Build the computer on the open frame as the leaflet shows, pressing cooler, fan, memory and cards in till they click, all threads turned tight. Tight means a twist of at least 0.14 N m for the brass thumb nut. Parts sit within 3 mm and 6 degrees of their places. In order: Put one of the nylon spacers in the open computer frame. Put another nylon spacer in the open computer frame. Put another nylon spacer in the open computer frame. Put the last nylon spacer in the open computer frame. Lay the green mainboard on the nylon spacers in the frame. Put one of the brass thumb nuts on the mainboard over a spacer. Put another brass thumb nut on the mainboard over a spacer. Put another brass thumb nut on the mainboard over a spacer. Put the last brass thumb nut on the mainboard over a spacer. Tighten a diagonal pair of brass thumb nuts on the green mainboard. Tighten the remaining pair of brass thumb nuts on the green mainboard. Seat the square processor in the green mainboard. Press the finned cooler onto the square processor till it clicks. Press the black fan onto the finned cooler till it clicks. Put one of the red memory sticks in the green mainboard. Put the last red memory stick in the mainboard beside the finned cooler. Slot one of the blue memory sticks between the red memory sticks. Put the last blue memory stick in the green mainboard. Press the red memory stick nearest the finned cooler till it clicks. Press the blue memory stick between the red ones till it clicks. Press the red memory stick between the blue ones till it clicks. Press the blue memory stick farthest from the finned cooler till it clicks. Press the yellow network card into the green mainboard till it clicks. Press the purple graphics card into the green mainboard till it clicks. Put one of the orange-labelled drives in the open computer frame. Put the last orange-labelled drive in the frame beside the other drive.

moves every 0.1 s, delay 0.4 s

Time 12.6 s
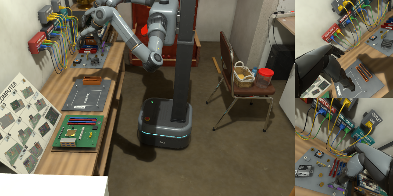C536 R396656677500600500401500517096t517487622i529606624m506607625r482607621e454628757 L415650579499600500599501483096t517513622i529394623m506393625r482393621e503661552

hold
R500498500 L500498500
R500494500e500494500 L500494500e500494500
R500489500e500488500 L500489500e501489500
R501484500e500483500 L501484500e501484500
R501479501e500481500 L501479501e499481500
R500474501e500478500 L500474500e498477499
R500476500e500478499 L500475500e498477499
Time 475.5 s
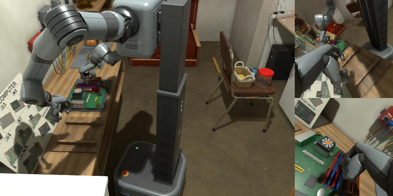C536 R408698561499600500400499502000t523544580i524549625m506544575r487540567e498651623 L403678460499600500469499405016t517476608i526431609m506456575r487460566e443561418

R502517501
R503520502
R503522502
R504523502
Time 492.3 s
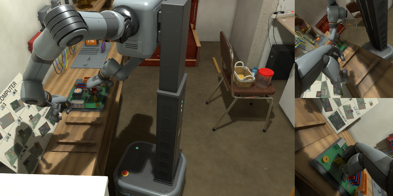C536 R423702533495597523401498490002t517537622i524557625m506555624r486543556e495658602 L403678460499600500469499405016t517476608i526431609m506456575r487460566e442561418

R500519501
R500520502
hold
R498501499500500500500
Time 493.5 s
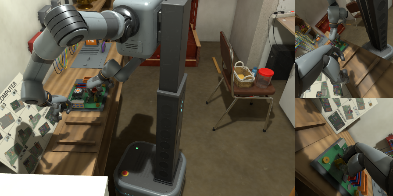C536 R423702533494597523401496490002t516536622i524556625m506554624r486543556e496658602 L403678460499600500469499405016t517476608i526431609m506456575r487460566e442561418

R500498501500500499500
R500496501
R500495500501499499500
R500495501
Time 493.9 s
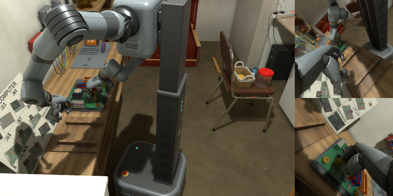C536 R423702533494597523401496490002t516536622i524556625m506554624r486543556e496658602 L403678460499600500469499405016t517476608i526431609m506456575r487460566e443561418

R500495501500500500500 L501500501
hold
hold
Rt505539479i498479489m500481488
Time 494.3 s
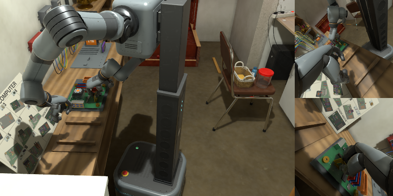C536 R423702533495597524401498490003t517536622i524556625m506554624r486543556e496658602 L403678460499600500469500405016t517476608i526431609m506456575r487460566e443561418

Rt502520493i499489496m500491495
Rt500499500i500500501m500499500
Ri500501500m500501500
Rt500499499i500501499m500501499
R501498500t500499499i500502499m500502499
Rt500498500i500503500m500503500
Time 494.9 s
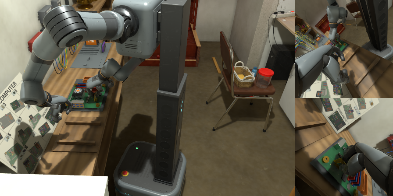C536 R423702533496597524401498490003t517536622i524557625m506554624r486543556e496658602 L403678460499600500469500405016t517476608i526431609m506456575r487460566e443561418

Rt500496501i500505500m500506500r500498504
R500501500r500499505
R500498500t500499501r500499505
R500494500r500499506
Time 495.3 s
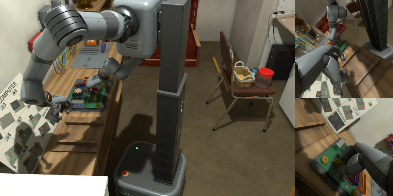C536 R423700533495597524401498490008t517533622i525559625m506557624r486543556e496658602 L403678460499600500469499405016t517476608i526431609m506456575r487460566e442561418

R500488500
R500483500r500499504
R500482500i500499500
R501486500
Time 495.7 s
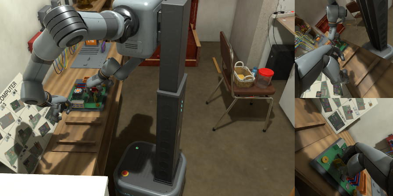C536 R423700533495597524401498490017t517530623i525563625m506562624r487542561e496658602 L403678460499600500469499405016t517476608i526431609m506456575r487460566e442562418

R501493500
R500497500
hold
hold
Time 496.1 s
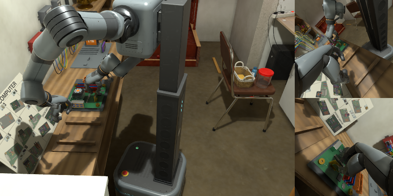C536 R423694533495597524401498490016t517530624i525564625m506563624r487540566e496658601 L403678460499600500469499405016t517476608i526431609m506456575r487460566e442562418

hold
Re505500498
Re516502490
Re525503482
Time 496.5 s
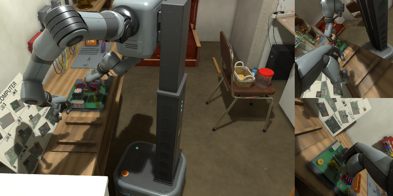C536 R423692533495597524401498490016t517530624i525563625m506563624r487540566e495658601 L403678460499600500469499405016t517476608i526431609m506456575r487460566e442562418

Re528503479
Re524501481
R500500500
hold
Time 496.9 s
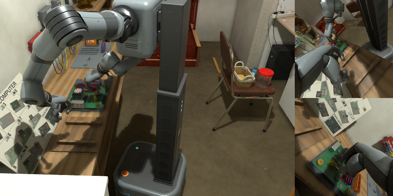C536 R423692533496597524401498490016t517530624i525563625m506563624r487540566e498658599 L403678460499600500469499405016t517476608i526431609m506456575r487460566e442561418

hold
L500500500
hold
R500500501t500497500i500504500m500504500
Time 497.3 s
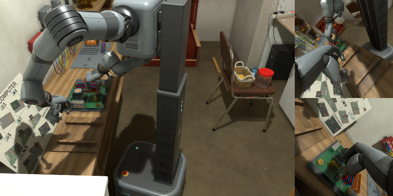C536 R423692533496597524401498490016t517530624i525563625m506563624r487540566e507659592 L403678460499600500469499405016t517476608i526431609m506456575r487460566e442561418

R500500507t500493500i501508500m500508500
R499499516499500500500
R497499530498500500500
R496500542498501500500
R496500549498501500500
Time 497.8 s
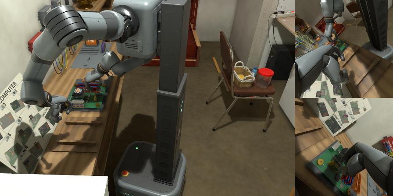C536 R423692533495597524401498490017t517530624i525564625m506564624r487540566e507659592 L403678460499600500469499405016t517476608i526431609m506456575r487460566e442561418

R496499553498501500500
R495499554498501501500
R495500555498501500500
R495499554498501500500
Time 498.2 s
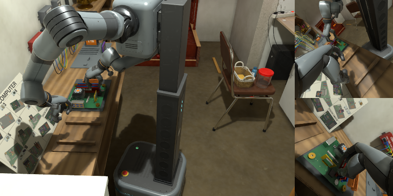C536 R422692545495597522400498490030t517524624i526571625m506571624r487540566e511658600 L403679460499600500469499405016t517476608i526431609m506456575r487460566e442561418

R495499555498501500500e512479534
R496500555498501500500e511477534
R495499555498501501500
R495499555498501501500
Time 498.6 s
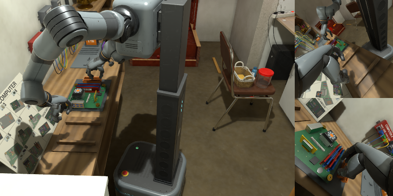C536 R420691568495598518400497492031t517524624i526571625m506571624r487540566e518652614 L403678460499600500469500405016t517476608i526431609m506456575r487460566e442562418

R496500554498501500500
R495500555498501500500
R495499555498501500500
R495499555498501500500
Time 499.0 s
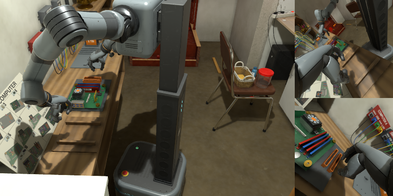C536 R418691591495599515400496493031t517524624i526571625m506571624r487540566e523642628 L403679460499600500469499405016t517476608i526431609m506456575r487460566e442562418

R496499554
R496499555498501501500
R495499555e494470520
R495500555498501500500e490470520
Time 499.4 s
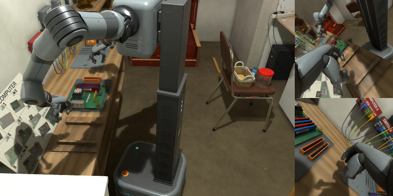C536 R415691615495599512400496494031t517523624i526571625m506571624r487540566e526631639 L403678460499600500469500405016t517476608i526431609m506456575r487460566e442561418

R495500554498501500500
R496499554498501500500
R496499554498501500500
R495499555498501500500
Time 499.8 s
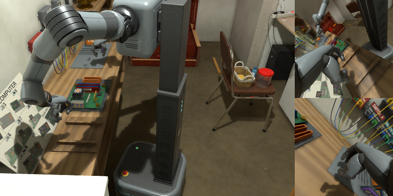C536 R413690638495599509400495495031t517523624i526571625m506571624r487540566e525619648 L403678460499600500469499405016t517476608i526431609m506456575r487460566e442561418

R495499555498501500500
R496499555498501500500
R496499553498501500500
R495498549498501500500
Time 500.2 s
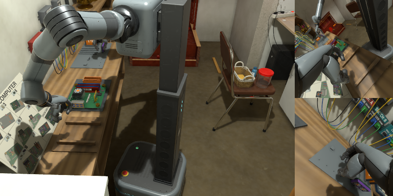C536 R411690661495600506400495496031t517523624i526571625m506571624r487540566e519607655 L403678460499600500469499405016t517476608i526431609m506456575r487460566e442561418

R496499541498500500500
R498500530498500500500
R499500518
R500500508
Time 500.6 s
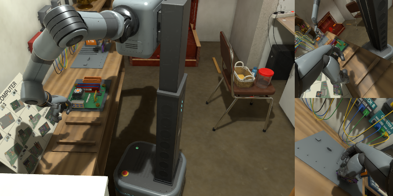C536 R409690685495600503400495498031t517523624i526571625m506571624r487540566e509601658 L403678460499600500469499405016t517476608i526431609m506456575r487460566e442561418

R500500502
hold
hold
hold
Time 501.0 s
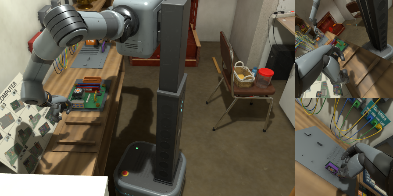C536 R408690699494600500400494498031t517523624i526571625m506571624r487540566e503607658 L403678460499600500469499405016t517476608i526431609m506456575r487460566e442561418

R500506501
R500513502501500501500
R500520501
R500522500
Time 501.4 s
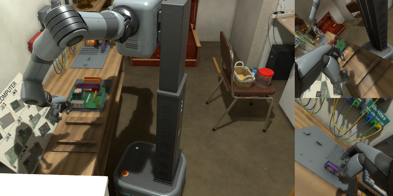C536 R408690699495600500400495498031t517523624i526571625m506571624r487540566e502608657 L403678460499600500469499405016t517476608i526431609m506456575r487460566e442561418

R500519500
R500512500
R500506500
hold
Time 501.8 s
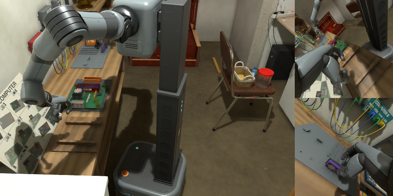C536 R408696700494600501400494498031t517523624i526571625m506571624r487540566e501611656 L403678460499600500469499405016t517476608i526431609m506456575r487460566e442561418

hold
Rt500504500i500496500m500498500
Rt500506500i499494500m500495500
hold
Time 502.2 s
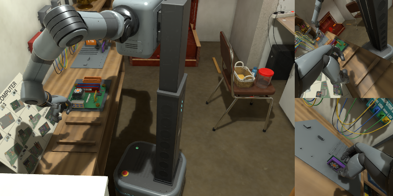C536 R408701700494600501400494498031t517523624i526571625m506571624r487540566e498615655 L403678460499600500469499405016t517476608i526431609m506456575r487460566e442561418

Rt500504500i499494500m500495500
Rt500504500i499494500m500495500
Rt500504500i499494500m500495500
Rt500499500i500499499m500495500
Rt500502500i500496499m500499500
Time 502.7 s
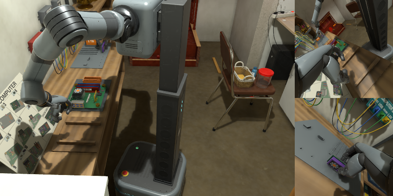C536 R408701700494600501400494498021t517528624i525566625m506567624r487540566e498615655 L403678460499600500469499405016t517476608i526431609m506456575r487460566e442561418

Rt502519494i499489497m500493497r500500499
Rt504536485i498481493m500487493r500500497
Rt506545476i498475489m500481489
Rm500481489r500500497
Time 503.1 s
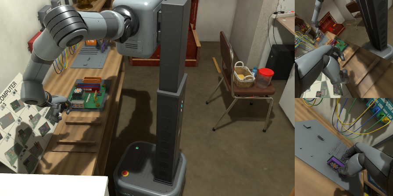C536 R408700700494600501400494498016t517529624i525562625m506562625r487540566e498615655 L403678460499600500469499405016t517476608i526431609m506456575r487460566e442561418

Ri498474488m500480489r500500497
hold
Rr500500497
R500499500
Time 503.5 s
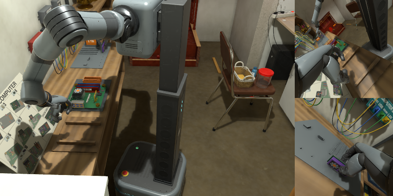C536 R408701700494600501400494498012t517532623i525561625m506561624r487540564e498615655 L403678460499600500469499405016t517476608i526431609m506456575r487460566e442561418

R500494500r500501497
R500488500
R501481500
R501478498r500501499
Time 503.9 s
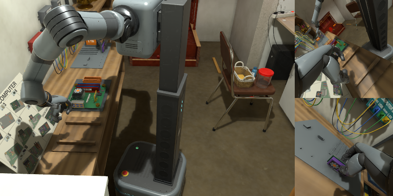C536 R408701700494600501400494498012t516532623i525561625m506561624r487540561e498615655 L403678460499600500469499405016t517476608i526431609m506456575r487460566e442561418

R500476495
R500478492
R500480488
R500482482
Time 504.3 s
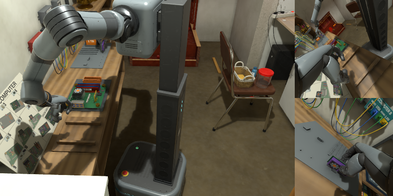C536 R408696700494600501400494498012t516532623i525561625m506561624r487541558e501612656 L403678460499600500469499405016t517476608i526431609m506456575r487460566e442561418

R501486469
R501490456
R502496449
R502499445
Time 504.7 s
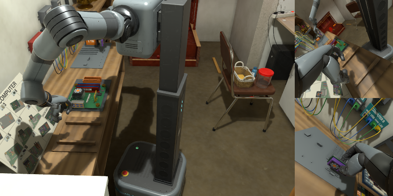C536 R408687697494600501400494498012t516532623i525561625m506561624r487542557e506605658 L403678460499600500469499405016t517476608i526431609m506456575r487460566e442562418

R501500444t509543476r500501499
R501500445
R501500446
R501500445
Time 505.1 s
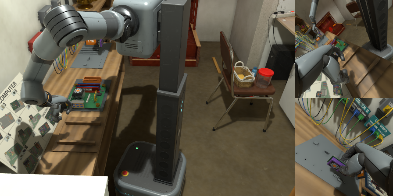C536 R408683680494600502400494498012t516532623i525561625m506561624r487542557e512596659 L403678460499600500469499405016t517476608i526431609m506456575r487460566e442562418

R501500445
R501500446
R500499446
R501500446
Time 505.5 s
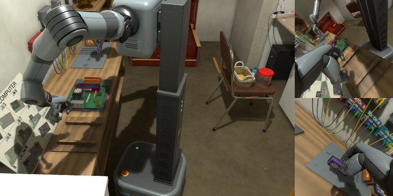C536 R409683656494600501400494498012t517532623i525561625m506561624r486543556e518601657 L403678460499600500469499405016t517476608i526431609m506456575r487460566e442562418

R501500446
R502500445e494529486
R501500445
R501500446
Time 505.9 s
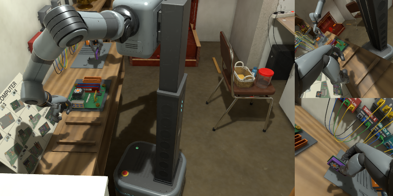C536 R409683632494600501400494498012t517532623i525561625m506561624r486543556e522613652 L403678460499600500469499405016t517476608i526431609m506456575r487460566e442561418

R501500445
R501500445
R501499445499499500500
R502499445e481526474
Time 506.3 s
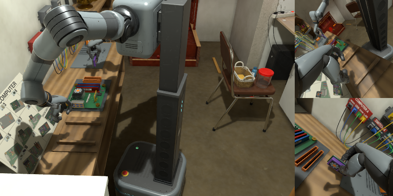C536 R410683609494600501400494498012t517532623i525561625m506561624r486543556e520627645 L403678460499600500469499405016t517476608i526431609m506456575r487460566e442562418

R502500445e480524473
R502500445e479523469
R502500446e479521467
R501499446e479519465
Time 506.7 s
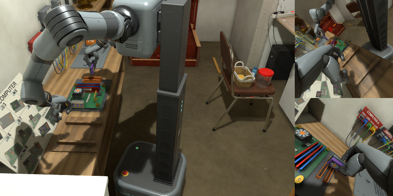C536 R410683586494600501400494498012t517532623i525561625m506561624r486543556e514640635 L403678460499600500469499405016t517476608i526431609m506456575r487460566e442561418

R501500446e479516464
R502502447e480513464
R502510457
R501518470
